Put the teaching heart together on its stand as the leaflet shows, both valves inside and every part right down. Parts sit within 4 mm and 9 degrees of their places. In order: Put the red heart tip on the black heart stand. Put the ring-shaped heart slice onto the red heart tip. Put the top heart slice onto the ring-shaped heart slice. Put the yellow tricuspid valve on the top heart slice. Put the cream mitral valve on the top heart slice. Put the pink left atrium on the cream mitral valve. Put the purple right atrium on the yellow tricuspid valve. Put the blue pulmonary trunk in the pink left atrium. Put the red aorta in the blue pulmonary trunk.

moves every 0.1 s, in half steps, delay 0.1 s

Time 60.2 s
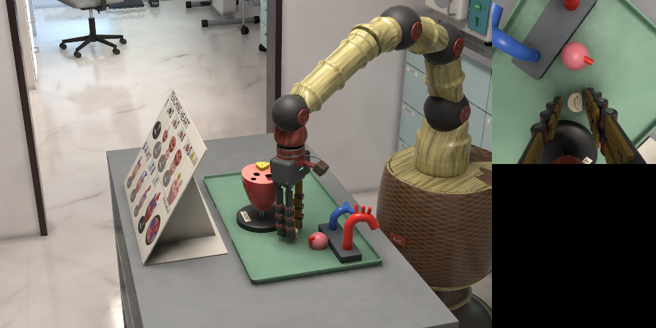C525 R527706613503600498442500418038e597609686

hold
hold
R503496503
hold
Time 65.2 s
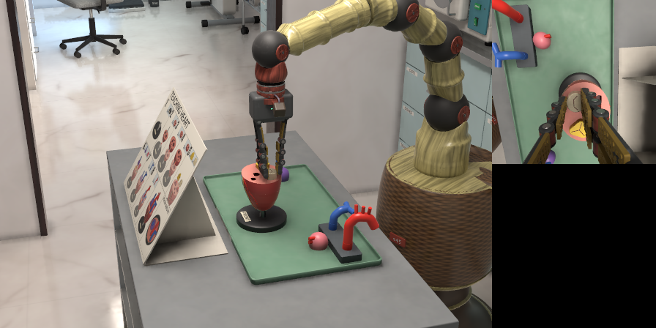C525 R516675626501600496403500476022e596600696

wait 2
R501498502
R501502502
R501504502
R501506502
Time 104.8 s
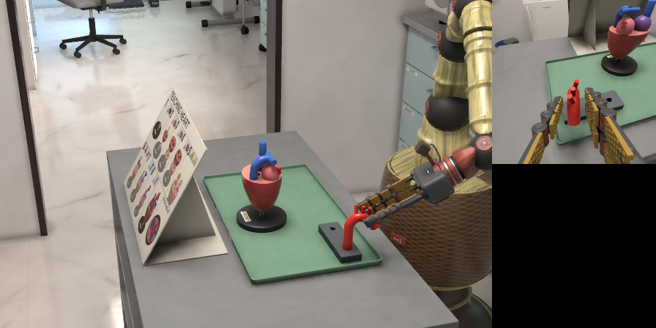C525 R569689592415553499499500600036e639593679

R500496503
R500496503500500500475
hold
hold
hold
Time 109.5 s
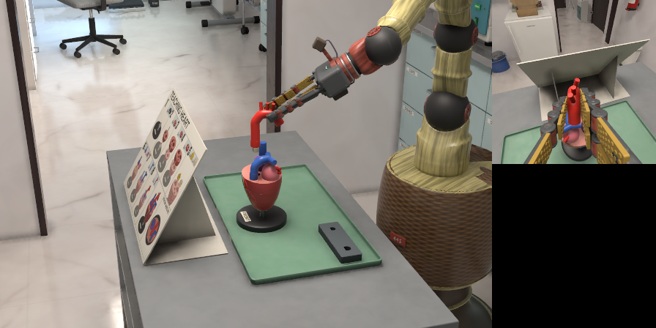C525 R518644630417555502502500600020e631577713

R501522504
hold
R501496504
hold
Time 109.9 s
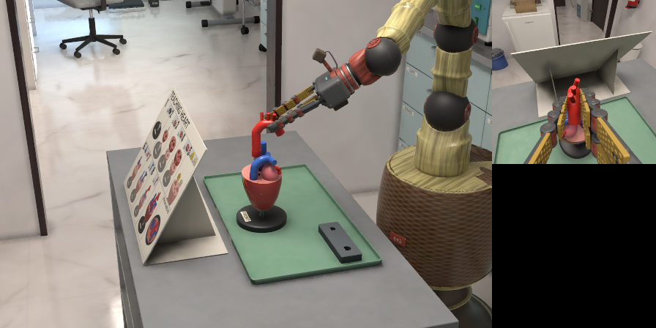C525 R518649631417556502502499600020e631577712

hold
R500498503
R500504503
R500508503498498501500
R501510504
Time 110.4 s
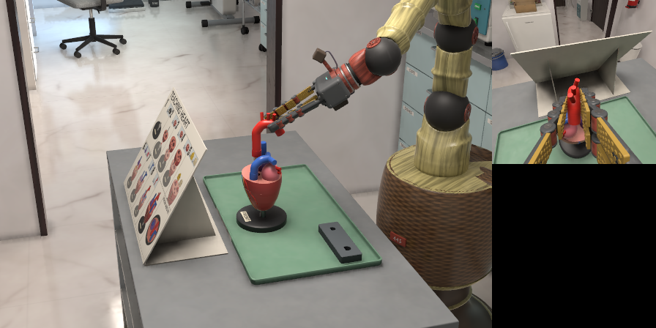C525 R519649631417556502502499600020e631577712

R501508504
R503508503499500498500
R501510502
R500510503
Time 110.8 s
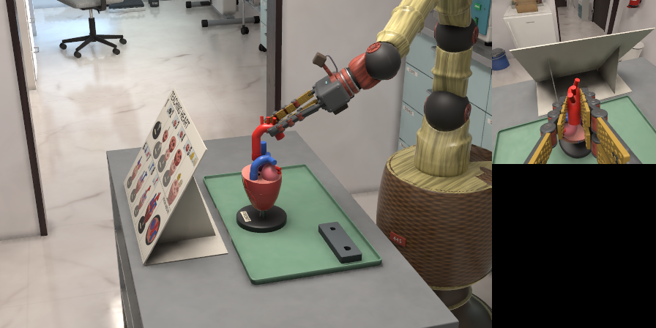C525 R519652631417556501501499600020e630578712

R501510504
R501508504
R501508504
R500508503497500500500
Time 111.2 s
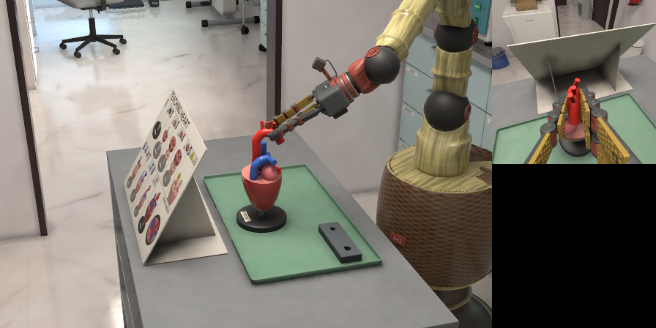C525 R519655631417556501501500600020e630578711

R500508503
R501506504
R503504503
R501502502
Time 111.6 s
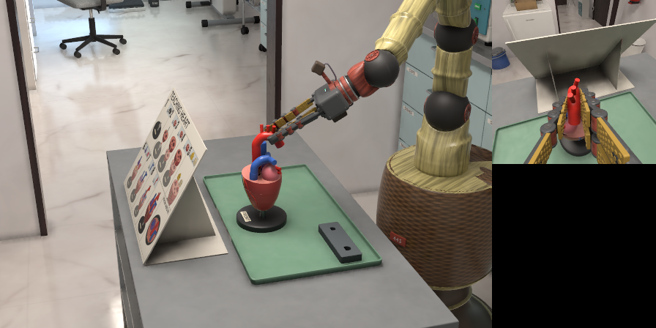C525 R518657631417556500501501600020e630578711

R500504503
R500506503
R500508503
R500508503
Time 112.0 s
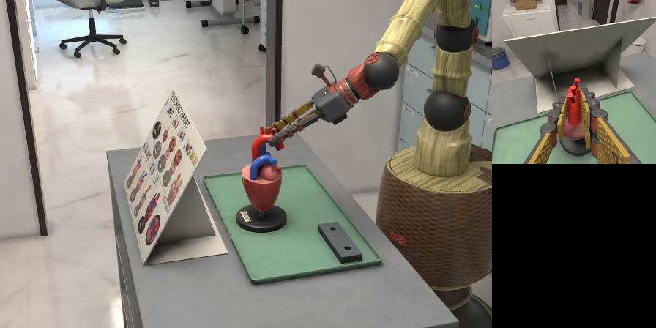C525 R518658631417556500501501600020e629579710

R500508503
R500508503
R501506502
hold
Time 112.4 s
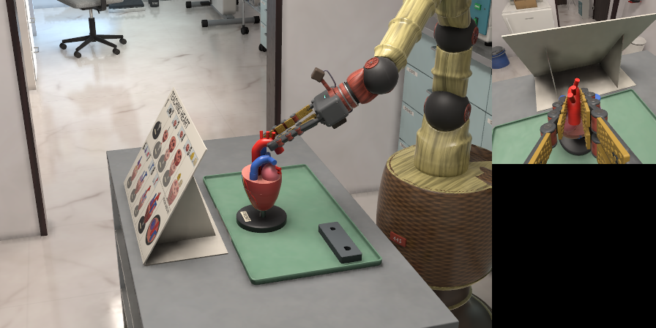C525 R518661631417556500501501600020e629579710

hold
R501500504
hold
R500500503500498497510
R500500503500498497509
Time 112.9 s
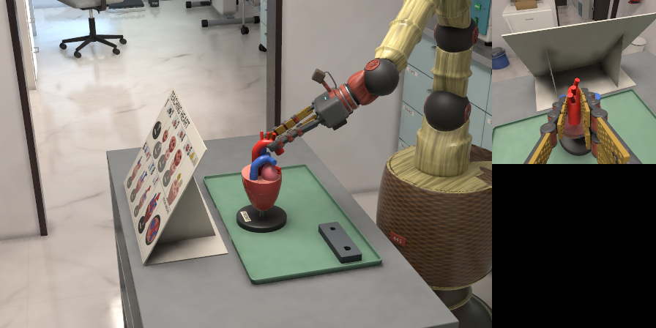C525 R518661631417555500501501600020e629579709

hold
hold
hold
hold
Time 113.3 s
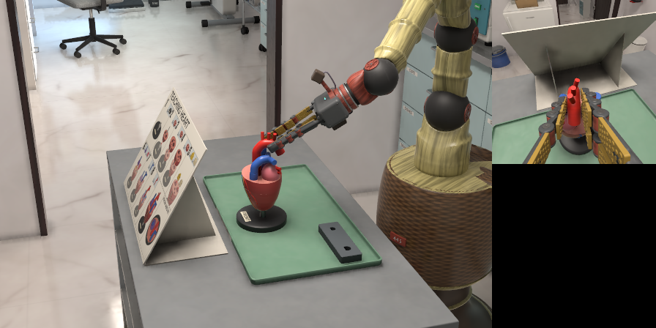C525 R518662631417556500500500600023e629579709

hold
hold
hold
R521480504
R542462502500502500540
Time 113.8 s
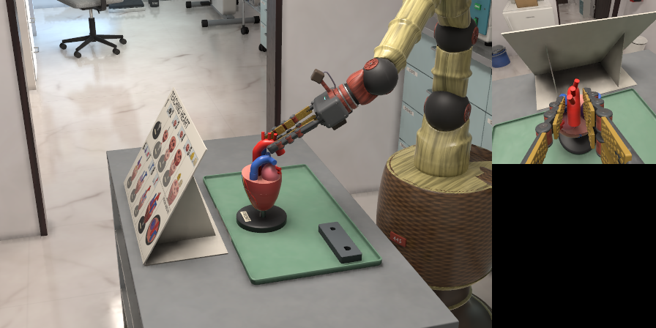C525 R518662631417556500500501600029e629579710

R565444501501500502540
R577444502500500500540
R581444501500500500540
R578448501500500500540
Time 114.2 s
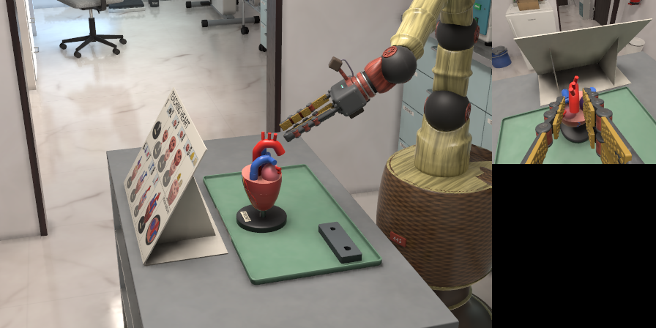C525 R528654631417556500500500600029e635577716

R562460501500500500540
R545470502500502500540
R525484503500502497540
R513490503502500499540
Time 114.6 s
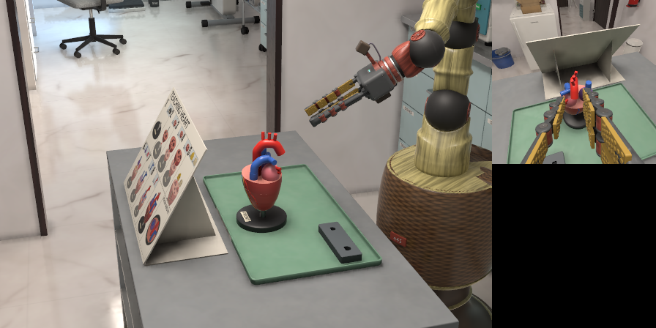C525 R543645631417556500500501600029e640575722

R504494502500500500540
R503496503500500500540
R501496504500500500540
R501496504500500500540
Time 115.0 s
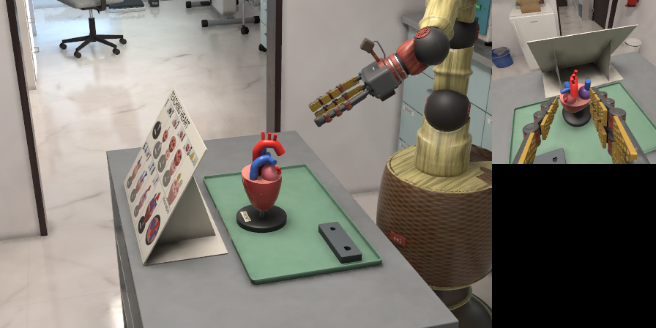C525 R545644631417556500501500600057e641574722

R500496503500500500540
R500498503499500498540
R500498503500500500540
R501496504500500500539
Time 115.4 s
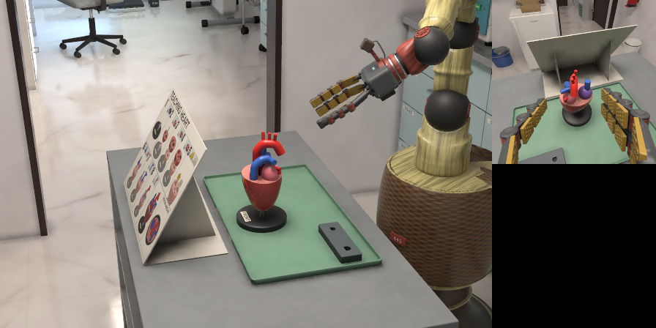C525 R545644631417556500500500600088e641574722

hold
hold
hold
hold
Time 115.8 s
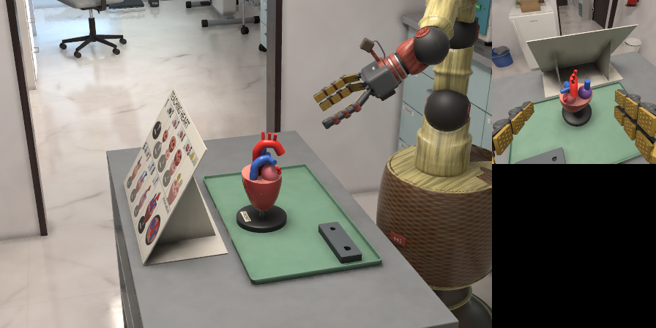C525 R545644631417556500500500600127e641574722

hold
hold
hold
hold
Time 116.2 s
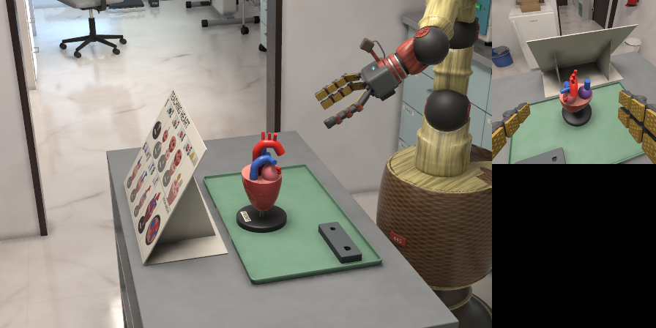C525 R545644631417556500500500600132e641574722

hold
hold
hold
hold
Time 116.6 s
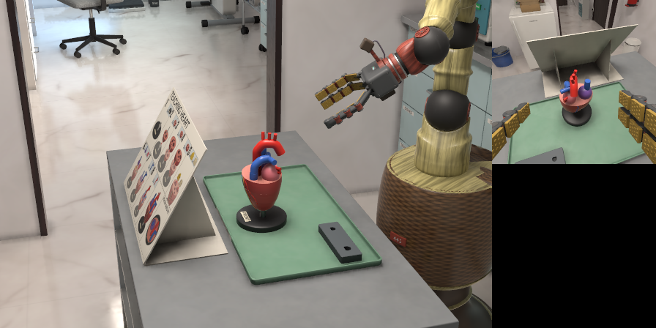C525 R545644631417556500500500600132e641574722

done
